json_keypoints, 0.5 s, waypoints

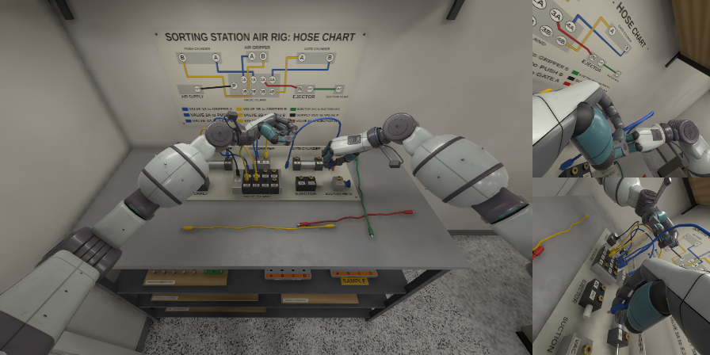R 722 -250 140, 36 12 -93, 12 98 18, 0, tips 20 49 152, 34 74 155, 8 61 152. L 704 -99 271, -29 -93 -24, -95 31 -7, 0, tips 24 -48 134, 28 -66 136, 9 -56 79. Base. Head 0 45. Camera 117 0 666, 71 0 -71, 0 -100 0
{"right": {"points": [679.4, -264.6, 251.1, 721.2, -259.4, 138.3, 723.6, -239.9, 141.9], "thumb": [20.5, 49.1, 152.1], "index": [33.5, 74.1, 154.9], "middle": [8.3, 60.8, 151.8]}, "left": {"points": [738.7, 12.6, 300.2, 694.7, -95.5, 270.7, 713.6, -101.8, 272.0], "thumb": [24.0, -47.7, 134.0], "index": [27.7, -65.6, 136.0], "middle": [8.9, -55.7, 78.6]}, "base": [0.0, 0.0, 0.000], "head": [-0.001, 0.785]}

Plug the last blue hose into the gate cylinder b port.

{"right": {"points": [785.1, -266.8, 230.8, 822.7, -257.5, 116.8, 825.5, -238.2, 121.1], "thumb": [25.3, 67.5, 145.4], "index": [30.9, 59.1, 149.2], "middle": [8.0, 56.9, 149.6]}, "left": {"points": [772.0, 8.1, 299.5, 722.9, -98.8, 273.7, 741.0, -106.3, 277.9], "thumb": [28.2, -70.8, 119.8], "index": [32.6, -44.0, 120.4], "middle": [8.9, -55.0, 79.0]}}
